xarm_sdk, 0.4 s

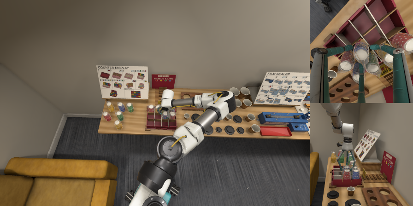R 211 -578 89, 1 -1 -100, 76 -65 1, 60, tips 0 -36 199, 31 18 199, -31 19 199. Base. Head -59 60. Camera 6 -70 1212, 26 -43 -86, -86 -52 0
arm.set_servo_cartesian([211.4, -577.7, 88.8, 179.3, 0.1, 49.8])
arm.set_gripper_position(291)
arm.move_thumb(0.0, -36.2, 199.3)
arm.move_index(31.5, 18.1, 199.2)
arm.move_middle(-31.3, 18.5, 199.0)
base.move(0.0, 0.0, 0.0)
head.move(-59.0, 59.5)

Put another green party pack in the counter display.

arm.set_servo_cartesian([217.7, -575.8, 120.1, 179.3, 0.2, 49.8])
arm.set_gripper_position(298)
arm.move_thumb(0.0, -36.6, 199.3)
arm.move_index(31.2, 17.9, 199.2)
arm.move_middle(-31.9, 19.0, 199.0)
